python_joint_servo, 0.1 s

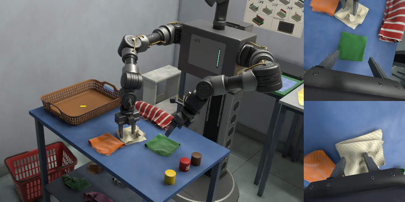R joints 91 2 -117 63 -67 16 79, 600 -86 17, -4 1 -100, -96 28 4, 54. L joints 103 34 -117 111 -42 5 81, 514 130 107, 8 -44 -90, -100 -9 -4, 89. Torso joints 703. Base. Camera 1591 918 947, -67 -58 -47, -68 73 7
right.servo_j([1.596, 0.035, -2.044, 1.093, -1.161, 0.273, 1.381])
right.gripper.move(0.054)
left.servo_j([1.797, 0.597, -2.041, 1.930, -0.730, 0.095, 1.418])
left.gripper.move(0.089)
torso.move(0.703)
base.move(0.000, 0.000, 0.000)

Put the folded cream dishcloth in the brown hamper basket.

right.servo_j([1.594, 0.035, -2.044, 1.095, -1.161, 0.270, 1.383])
right.gripper.move(0.062)
left.servo_j([1.797, 0.597, -2.041, 1.929, -0.730, 0.097, 1.417])
